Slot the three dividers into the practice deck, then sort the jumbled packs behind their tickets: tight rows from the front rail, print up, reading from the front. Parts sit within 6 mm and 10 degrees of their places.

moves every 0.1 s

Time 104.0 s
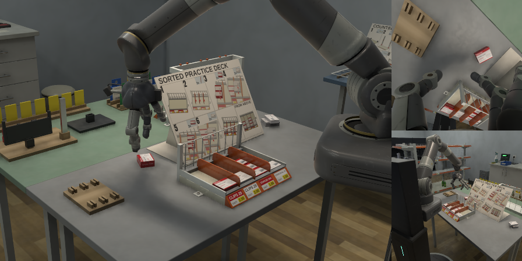C522 R458635573502600504513496599065t500455676i530625657m500543678r470625657e534515530

R496503555499460502500
R502510557499465502500
R504523548499475501500
R505535534499487501500
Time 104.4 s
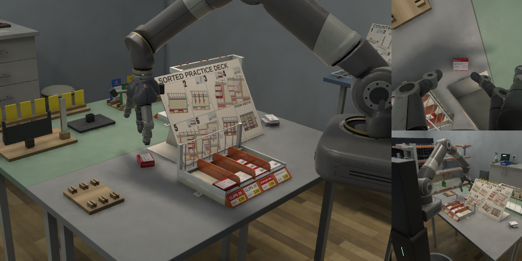C522 R458640593500600502469498595065t500455676i530625657m500543678r470625657e532521548

R503535518500495501500
R502526507
R501514501
R501506500
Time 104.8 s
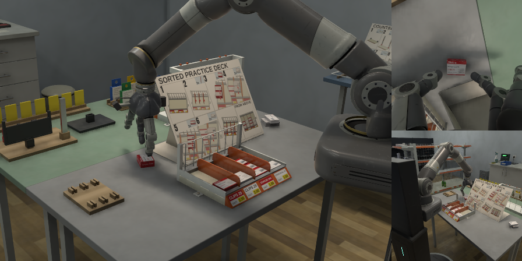C522 R459652598499600502465498594065t500455676i530625657m500543678r470625657e529527553

R500501500
hold
hold
R500502500
R501507500
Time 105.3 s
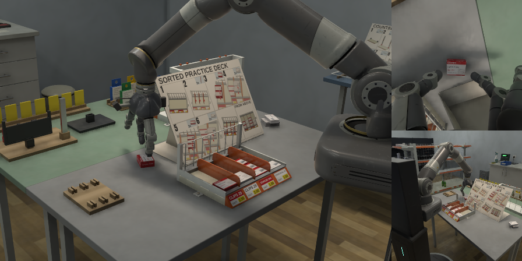C522 R459652598499600502465497594065t500455676i530625657m500543678r470625657e529527553

R501514499500499500500
R501520499t500501500m500499500
R500520500t500505500m500495500
R500515500
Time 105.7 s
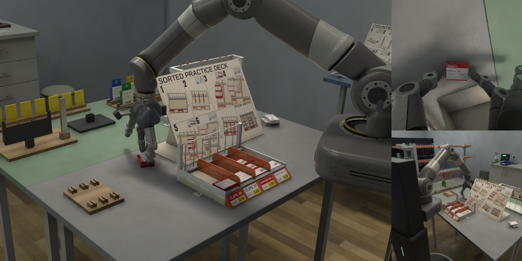C522 R459659598499600502464498593065t500455676i530625657m500543678r470625657e527531554

R500508500t500505500m500495500
Rt500505500m500495500
Rt500505500m500495500
Rt500505500m500499500
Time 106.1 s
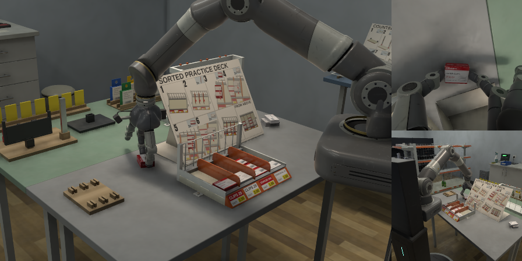C522 R459662598499600502464497593053t500461676i530625657m500537679r470625657e526532555

Rt500502499i500498502m500496499r500498502
Ri500494505m500495499r500494505
Rt500502499i500493506m500493498r500494505
R500497499i500493506m500494499r500495504
R500492498i500494505m500495499r500494504
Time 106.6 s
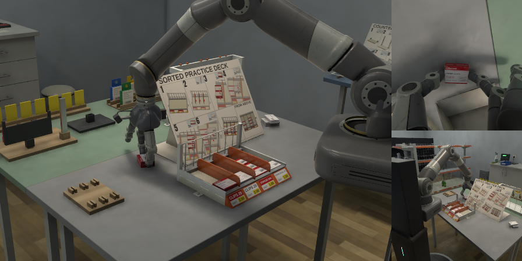C522 R459662598499600502464497593052t500461676i530619661m500536678r470620661e527532554

R497488492500498499500
R493488482500495499500i500498501r500495503
R488492472500493500500
R486496466500492500500i500499500r500499501
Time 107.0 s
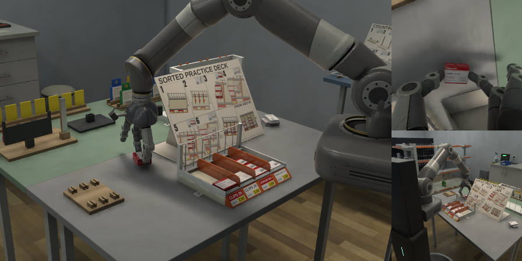C522 R456657590499600502458497591052t500461676i530614665m500536678r470613665e527529550

R488501469500492500500
R491504478500495500500
R495507489500497500500
R498509496
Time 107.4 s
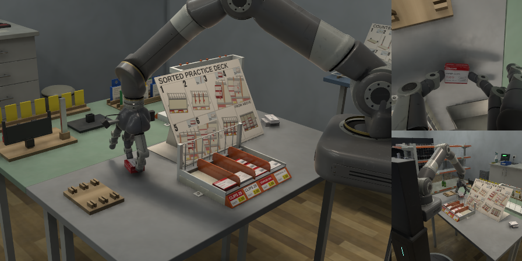C522 R452658580499600503450497587052t500461676i530613665m500536678r470613666e525530546

R500509499
R501507500i500499501m500496500
R501504500t500502500i500500501m500498500
R500502500t500499500i500500499m500500499
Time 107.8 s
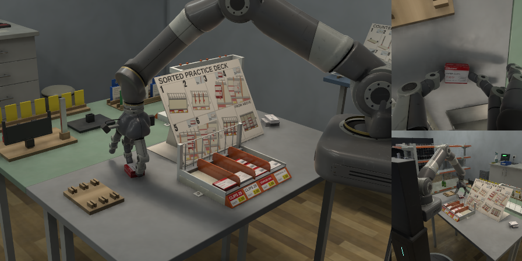C522 R452662580499600502450497587053t500461676i530614666m500537678r470613666e524532546

Rt500498500i500500499m500501500
Rt500497500i500500499m500503500
Rt500496500m500504500
Rt500496500i500501500m500504500r500501499
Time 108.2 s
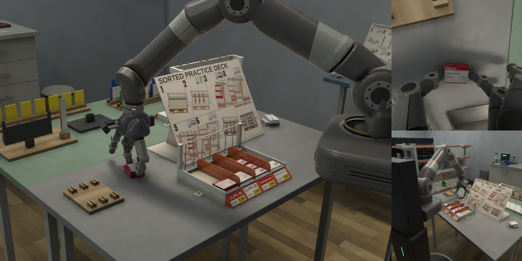C522 R452662580499600502450497587058t500458676i530613665m500539678r470613666e524532546

Ri500506496m500503500r500506496
Ri500507495r500508494
Ri500508494r500508494
Ri500506495r500506495
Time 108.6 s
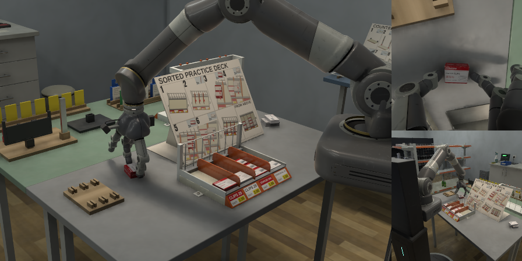C522 R452662580499600502450497587063t500456676i530619661m500542678r470619661e524532546

Ri500504497
Ri500502498
Ri500501499
R500494500r500501499
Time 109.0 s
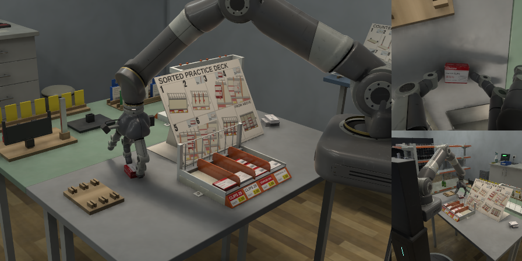C522 R452662580499600502450497587063t500455676i530624657m500542678r470624658e524532546

R500485500500501500500
R499474500500507501500
R498465498499516502500t500501500m500499500
R496469495499527503500m500498500
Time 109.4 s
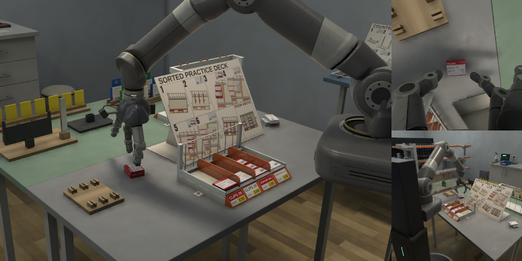C522 R451649579496600502466497594063t500456676i530624657m500542678r470625657e527526544

R496482492500539504500t500503500i500496504m500496500r500496504
R497493490501546504500t500501500i500500501m500498500r500500501
R500498490502548505500t500503500i500496503m500496500r500496503
R502500495503549505500t500501500i500501499m500498500r500501499
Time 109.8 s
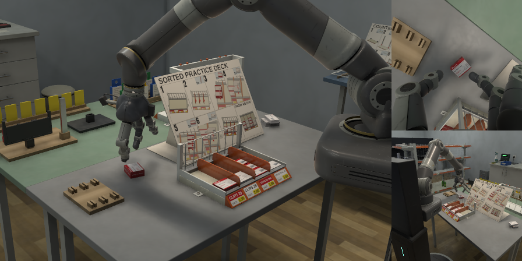C522 R451646575492599508536496593058t500457676i530620661m500538678r470620661e528522532

R505500501504550504500t500503499i500499500m500496499r500499500
R506503505504544503500t500502500i500503497m500501500r500503497
R505508506504535502500i500505496r500505496
R503511505503524501500r500503497
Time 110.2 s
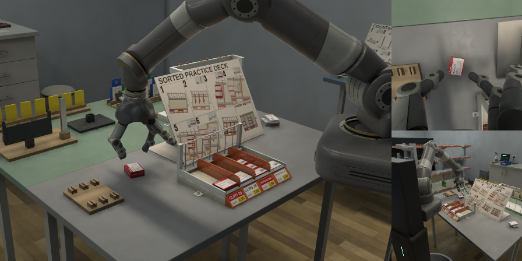C522 R453648578496599517583494555055t500459676i530619662m500538678r470619662e525526520

R501513502502511500500
R501510500501503500500i500505496r500505496
R500505500r500509492
R500501500i500502498r500509492
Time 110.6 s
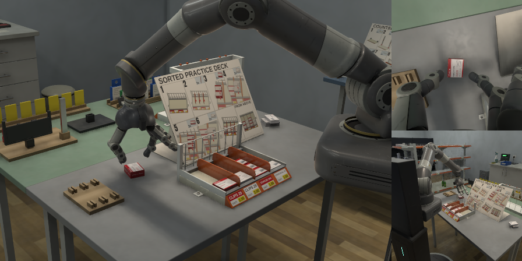C522 R453652578497598518587494549056t500460676i530624658m500538678r470621661e523530518

Rr500505496
hold
R500502500
R500506500
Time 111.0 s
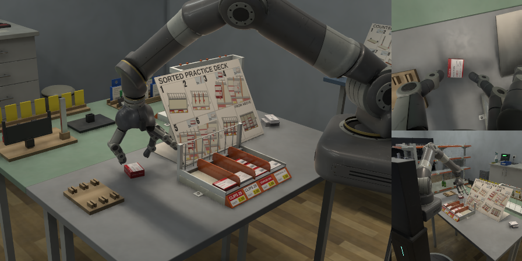C522 R453653578497598518587494550056t500460676i530625657m500538678r470625657e523530518

R500513500
R500520499500501500500
R500520499t500505500m500495500
R500515499
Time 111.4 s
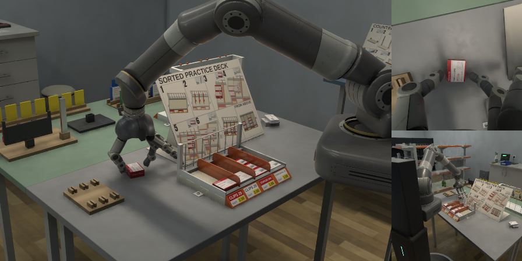C522 R453660578497598518587494549052t500461676i530625657m500536678r470625656e520534518

R500508500t500505500m500495500
R501503501t500505500m500495500
Rt500505500m500495500
Rt500501500m500495500
R500500500t500502499i500499501m500497499r500498501
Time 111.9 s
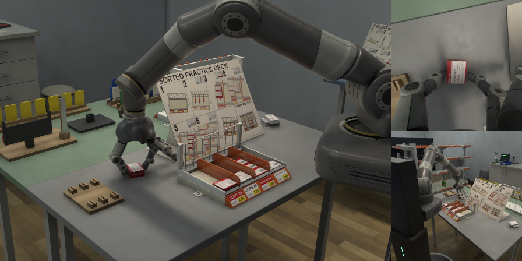C522 R453662578497598518587494549043t500465676i530625657m500532678r470625656e520535519

Ri500495504m500496499r500495505
Ri500494505m500497499r500493506
R500495500i500493505r500494505
R500486500i500493505r500494504
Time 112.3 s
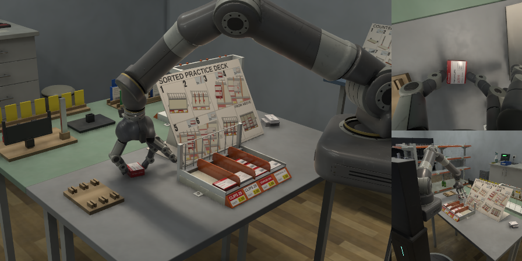C522 R453660578497598518587494549043t500465676i530618662m500532678r470618663e520535518

R502470499500501500500r500495503
R504452498501503500500
R515442495501510498500
R530440490501520496500i500499501r500499501
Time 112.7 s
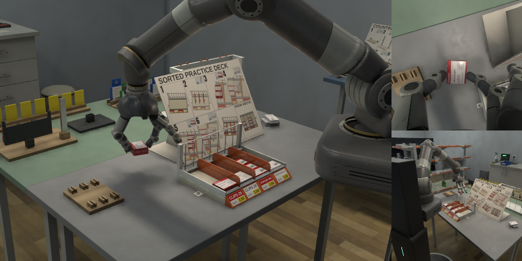C522 R458639576500598519592493539043t500465675i530614665m500532678r470614665e527524514

R543451485502529495500
R554467481502536493500e520482473
R559483479500540491500
R559494478499541491500
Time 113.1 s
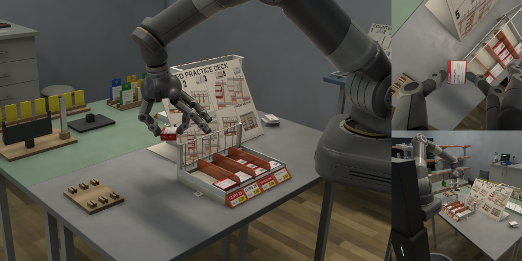C522 R482627568518597515598484485043t500465675i530614666m500532678r470613666e537515503

R558503476499540491500
R557509476498539491500
R549520480497534493500
R536534485497525495500
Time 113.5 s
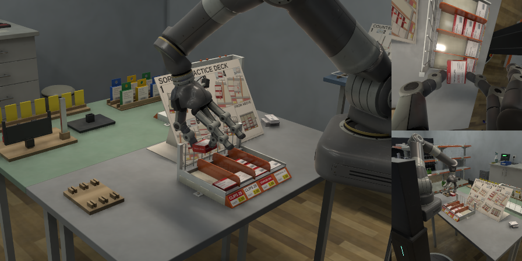C522 R505633559531595498574475438043t500465675i530614666m500532678r470613666e539515497

R521536490498515496500
R509529496
R503517500499502499500
R501506500
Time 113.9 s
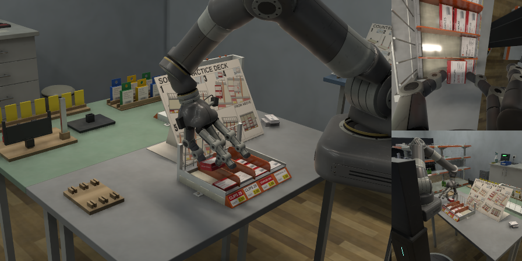C522 R509644557534594494567471431043t500465675i530614666m500532678r470613666e534521496

hold
hold
hold
R501503500499500502500
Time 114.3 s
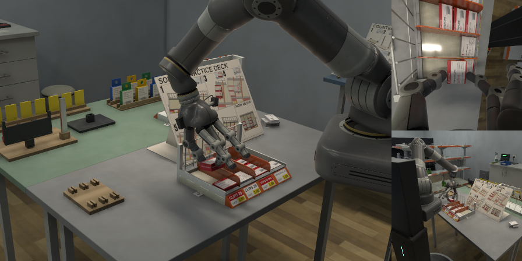C522 R509644557533594493567472432043t500465675i530614666m500532678r470613666e534521496

R501506499499500504500
R500511500499501503500
R500516500
R500519500
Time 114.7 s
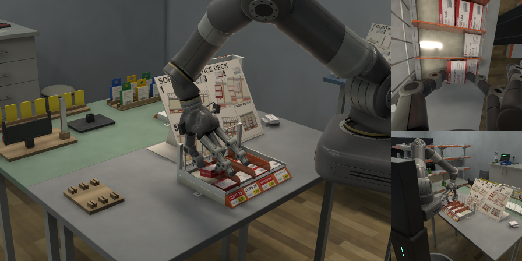C522 R509650556530595492567473431043t500465675i530614666m500532678r470613666e532523497

R500518500
R500513500
R500508501
Rt500501500m500499500
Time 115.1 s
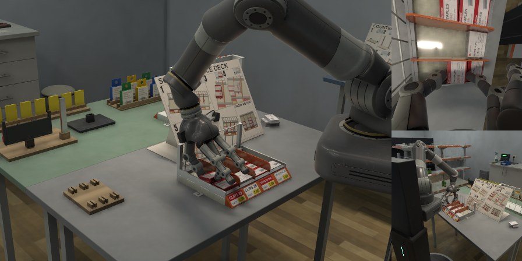C522 R509655557530595492567473431043t500465675i530614666m500532678r470613666e529527498

Rt500499500m500501500
Rt500498500m500502500
R500500499t500497500m500503500
Rt500498500m500502500
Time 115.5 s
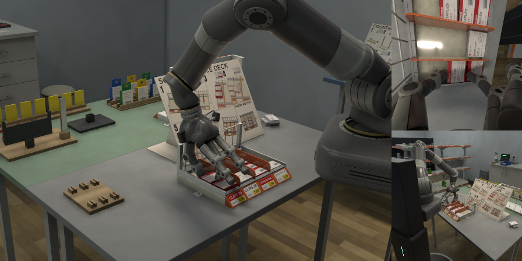C522 R509655556530595492568473431046t500464676i530614666m500534678r470613666e529527498

Ri500504497m500502500r500505497
R501500500i500508494r500508494
R502500499i500509493r500508494
R503500498i500507495r500506495
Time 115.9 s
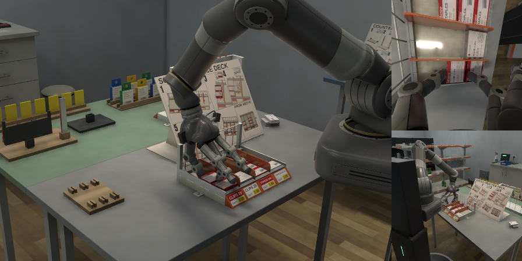C522 R509655556530595492568473431049t500463676i530620661m500535678r470620661e529526497

R503500497i500504497r500504496
R503500497r500502498
hold
R501499499
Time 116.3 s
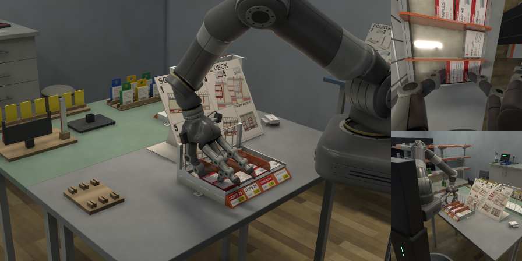C522 R510655555530595492568473431049t500462676i530624657m500535678r470624657e530526497

hold
R500500500
hold
hold
R499499501
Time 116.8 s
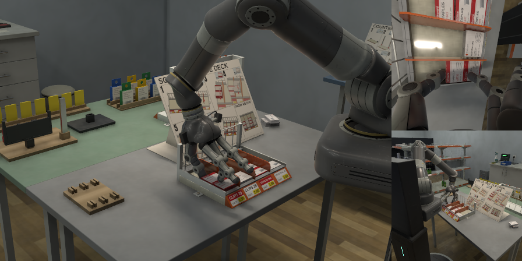C522 R510655555530595492568473431050t500462676i530624658m500535678r470624657e530526496

R498497503
R499489503
R502481503
R512472507i500500499
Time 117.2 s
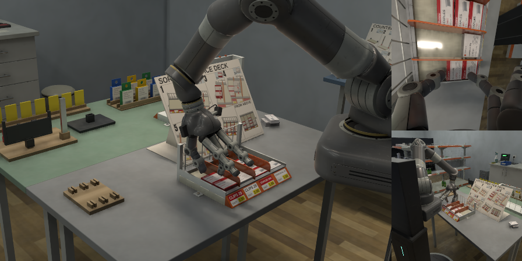C522 R511649556530595492568473431050t500462676i530624658m500535678r470624657e532523497

R524467515500502501500t500496500m500504500r500501500
R537476526501504502500t500489500i500501499m500512500
R547490536501505502500i500503497e511481523
R549498542501506502500i500503497
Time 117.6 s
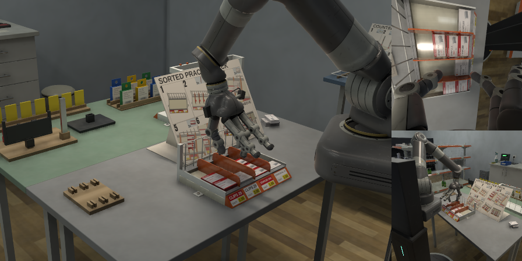C522 R528641569526596491564476427068t500454676i530621660m500545678r470624658e539513503

R547499546501507503500i500505496
R545499548501507503500i500503497
R543500551502506503500
R539500554502506503500i500505496
